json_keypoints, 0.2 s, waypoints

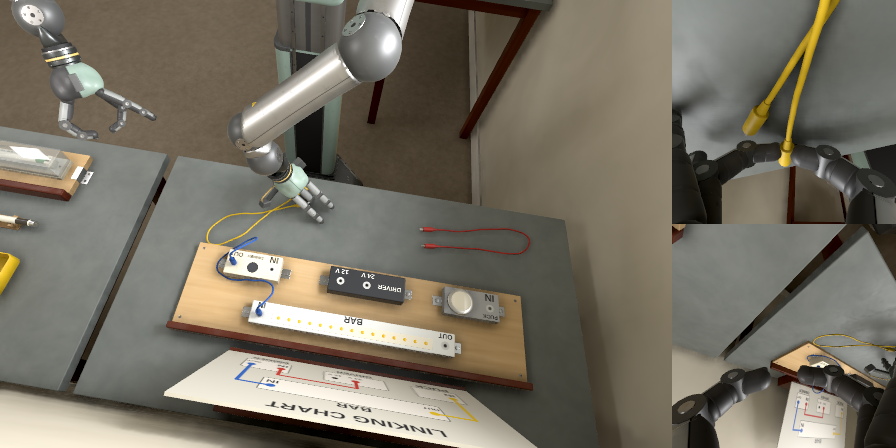R 477 -348 1063, 44 31 -84, -69 72 -10, 22, tips 0 -21 129, 23 103 129, 0 19 131, -23 103 129. L 416 80 869, -27 31 -91, -64 -76 -7, 7, tips 0 15 128, 23 -96 135, 0 -9 130, -23 -84 142. Base. Camera 937 195 1722, -46 -2 -89, -16 99 6
{"right": {"points": [424.4, -385.4, 1164.1, 492.0, -362.8, 1065.3, 462.7, -332.4, 1061.3], "thumb": [0.0, -20.8, 129.1], "index": [23.0, 102.5, 129.1], "middle": [0.0, 19.3, 130.8], "ring": [-23.0, 102.5, 129.0]}, "left": {"points": [447.9, 43.7, 978.4, 407.0, 70.3, 868.0, 424.2, 90.6, 869.7], "thumb": [0.0, 15.0, 127.9], "index": [23.0, -95.8, 135.0], "middle": [0.0, -9.3, 130.5], "ring": [-23.0, -84.2, 142.3]}, "base": [0.0, 0.0, 0.000]}

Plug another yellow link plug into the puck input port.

{"right": {"points": [424.6, -385.7, 1163.8, 491.6, -362.2, 1064.8, 461.8, -332.1, 1060.9], "thumb": [0.0, -22.2, 128.6], "index": [23.0, 103.0, 129.5], "middle": [0.0, 19.4, 130.8], "ring": [-23.0, 102.4, 129.2]}, "left": {"points": [448.5, 44.0, 990.3, 409.2, 72.8, 880.2, 422.0, 88.1, 881.4], "thumb": [0.0, 8.0, 124.9], "index": [23.0, -88.8, 140.0], "middle": [0.0, 1.6, 124.5], "ring": [-23.0, -80.5, 144.0]}, "base": [0.0, 0.2, 0.000]}
